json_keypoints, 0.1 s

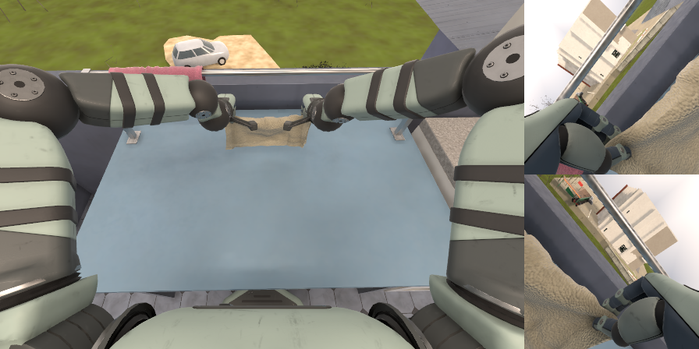R 635 -132 1002, 30 0 -95, 95 0 30, 1, tips 14 31 104, 18 46 106, 7 43 105, -9 41 100. L 635 93 1002, 30 0 -96, -96 0 -30, 1, tips 13 -28 104, 18 -42 106, 3 -40 106, -10 -40 100. Base. Head 0 57. Camera 126 0 1474, 54 0 -84, 0 -100 0
{"right": {"points": [599.6, -132.1, 1116.4, 625.3, -131.6, 998.8, 645.2, -131.7, 1004.9], "thumb": [14.2, 30.9, 104.1], "index": [18.4, 45.7, 106.5], "middle": [6.5, 43.0, 105.0], "ring": [-9.4, 41.2, 99.7]}, "left": {"points": [599.9, 92.4, 1117.1, 625.2, 92.7, 999.3, 645.4, 92.7, 1005.5], "thumb": [12.8, -27.7, 104.4], "index": [18.0, -42.4, 105.6], "middle": [2.6, -40.4, 106.2], "ring": [-10.3, -40.2, 99.8]}, "base": [0.0, 0.0, 0.000], "head": [0.000, 1.000]}

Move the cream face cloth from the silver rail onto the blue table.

{"right": {"points": [607.8, -132.1, 1098.5, 634.0, -131.7, 981.0, 653.1, -131.7, 986.9], "thumb": [17.7, 67.1, 82.8], "index": [14.9, 19.1, 92.4], "middle": [4.4, 32.5, 99.4], "ring": [-9.4, 41.0, 99.6]}, "left": {"points": [607.5, 92.3, 1098.9, 634.2, 92.6, 981.5, 653.3, 92.6, 987.6], "thumb": [17.8, -66.5, 82.4], "index": [14.7, -18.1, 91.4], "middle": [5.2, -26.6, 97.9], "ring": [-10.1, -39.6, 99.4]}}
